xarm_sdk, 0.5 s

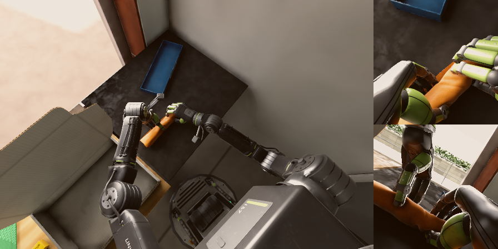R 522 -139 25, 48 33 -82, 82 16 55, 23, tips 15 28 124, 21 65 124, 4 66 124, -13 66 122, -27 67 109. L 518 -71 31, -59 -15 -80, -81 19 56, 34, tips 19 -25 124, 20 -77 126, 4 -72 125, -13 -67 122, -28 -67 110. Base. Camera 257 48 835, 22 -26 -94, -66 -75 5
right.set_servo_cartesian([522.3, -139.3, 25.3, 146.2, -11.1, 108.5])
right.set_gripper_position(200)
right.move_thumb(14.8, 27.7, 123.7)
right.move_index(20.9, 64.6, 124.5)
right.move_middle(4.0, 66.1, 123.7)
right.move_ring(-12.9, 65.9, 121.6)
right.move_little(-27.3, 66.5, 109.4)
left.set_servo_cartesian([518.4, -71.5, 30.8, 145.0, -13.6, -93.9])
left.set_gripper_position(305)
left.move_thumb(18.9, -24.9, 124.0)
left.move_index(20.3, -76.9, 125.9)
left.move_middle(3.7, -71.9, 125.4)
left.move_ring(-12.5, -67.1, 122.1)
left.move_little(-27.8, -66.7, 109.6)
base.move(0.0, 0.0, 0.0)

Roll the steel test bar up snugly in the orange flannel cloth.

right.set_servo_cartesian([522.9, -139.2, 26.1, 146.1, -11.1, 108.5])
right.set_gripper_position(60)
right.move_thumb(18.6, 59.2, 111.9)
right.move_index(20.5, 48.4, 119.8)
right.move_middle(4.8, 58.3, 122.2)
right.move_ring(-12.1, 60.8, 122.0)
right.move_little(-27.3, 62.6, 109.4)
left.set_servo_cartesian([516.2, -72.5, 30.5, 144.9, -13.6, -94.4])
left.set_gripper_position(174)
left.move_thumb(18.6, -53.5, 114.0)
left.move_index(20.7, -54.3, 120.5)
left.move_middle(4.4, -61.2, 122.2)
left.move_ring(-12.0, -65.2, 121.9)
left.move_little(-27.7, -67.4, 109.5)
